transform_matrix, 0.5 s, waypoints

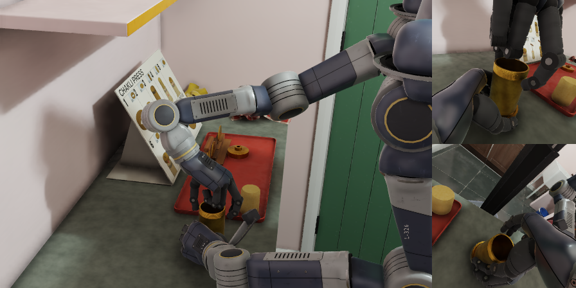R 430 54 908, 0 0 -100, -100 -9 0, 64, tips 15 7 124, 24 86 125, 6 86 125, -10 40 66, -21 39 59. L 429 52 826, 1 -79 -61, -96 16 -23, 58, tips 15 -10 124, 21 -83 126, 5 -83 125, -13 -83 121, -28 -80 109. Base. Camera 121 926 1511, 30 -85 -44, -94 -35 3
right matrix: 0.087 -0.996 -0.001 0.430 -0.996 -0.087 -0.003 0.054 0.002 0.001 -1.000 0.908; gripper: 0.064; thumb: 0.015 0.007 0.124; index: 0.024 0.086 0.125; middle: 0.006 0.086 0.125; ring: -0.010 0.040 0.066; little: -0.021 0.039 0.059
left matrix: -0.286 -0.958 0.014 0.429 -0.589 0.164 -0.791 0.052 0.756 -0.235 -0.611 0.826; gripper: 0.058; thumb: 0.015 -0.010 0.124; index: 0.021 -0.083 0.126; middle: 0.005 -0.083 0.125; ring: -0.013 -0.083 0.121; little: -0.028 -0.080 0.109
base: 0.000 0.000 0.000

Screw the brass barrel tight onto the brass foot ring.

right matrix: 0.085 -0.996 0.000 0.430 -0.996 -0.085 -0.003 0.055 0.003 0.000 -1.000 0.908; gripper: 0.053; index: 0.023 0.079 0.125; middle: 0.006 0.079 0.125
left matrix: -0.287 -0.958 0.014 0.429 -0.594 0.166 -0.787 0.051 0.751 -0.234 -0.617 0.825; gripper: 0.042; thumb: 0.015 -0.023 0.123; index: 0.021 -0.078 0.125; middle: 0.003 -0.081 0.125; ring: -0.012 -0.081 0.121
